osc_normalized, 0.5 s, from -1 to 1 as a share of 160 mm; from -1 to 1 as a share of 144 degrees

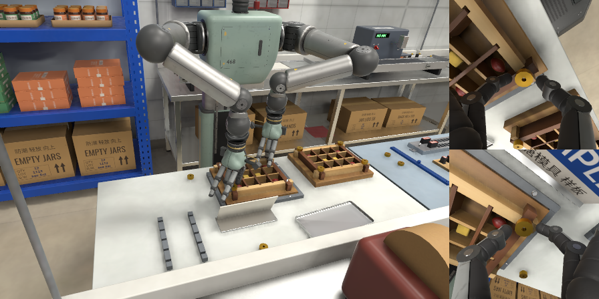R 461 -138 78, 0 0 -100, 62 -79 0, 33, tips 0 -27 145, 23 103 129, 0 25 147, -23 102 129. L 300 74 79, 0 0 -100, -77 64 0, 33, tips 0 26 145, 23 -102 129, 0 -25 147, -23 -100 131. Base. Camera 1252 -458 713, -81 29 -50, 31 95 4

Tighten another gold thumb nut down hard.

[0.001, -0.004, -0.024, 0.000, 0.001, -0.005, 0.64, 0.000, 0.043, 0.000, 0.000, 0.000, 0.000, 0.000, -0.033, 0.000, 0.000, 0.000, 0.000, 0.004, -0.011, -0.032, 0.000, 0.000, -0.003, 0.64, 0.000, -0.032, -0.001, 0.000, 0.000, 0.000, 0.000, 0.038, 0.000, 0.000, 0.009, 0.008, 0.000, 0.000, 0.000]
